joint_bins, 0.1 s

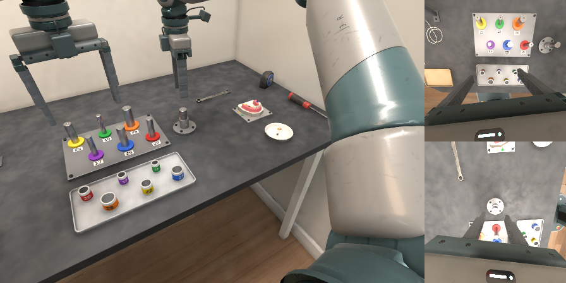R joints -52 143 39 74 126 -76 -51, 692 -397 155, 0 1 -100, -94 34 0, 55. L joints 111 -5 -92 58 109 -98 65, 642 -120 222, 0 0 -100, 0 -100 0, 128. Torso joints 562. Camera 122 -56 497, 59 -48 -64, -63 -78 0

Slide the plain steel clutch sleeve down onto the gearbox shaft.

129 128 129 127 128 127 128 110 128 128 128 128 128 128 128 255 128
